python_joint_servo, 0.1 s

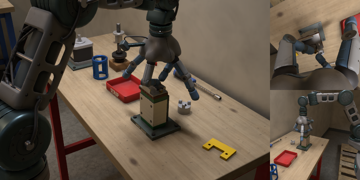R joints 34 -51 27 79 0 74 -9, 618 33 942, 0 0 -100, 90 43 0, 12, tips 0 -15 128, 114 0 147, 0 15 128, -110 0 149. Torso joints 519. Camera 147 -634 1396, 44 75 -50, 86 -51 -1
arm.servo_j([0.594, -0.887, 0.477, 1.372, 0.005, 1.290, -0.159])
arm.gripper.move(0.012)
arm.move_thumb(0.000, -0.015, 0.128)
arm.move_index(0.114, 0.000, 0.147)
arm.move_middle(0.000, 0.015, 0.128)
arm.move_ring(-0.110, 0.000, 0.149)
torso.move(0.519)

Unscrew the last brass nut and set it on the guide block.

arm.move_index(0.123, 0.000, 0.139)
arm.move_middle(0.000, 0.016, 0.128)
arm.move_ring(-0.122, 0.000, 0.140)
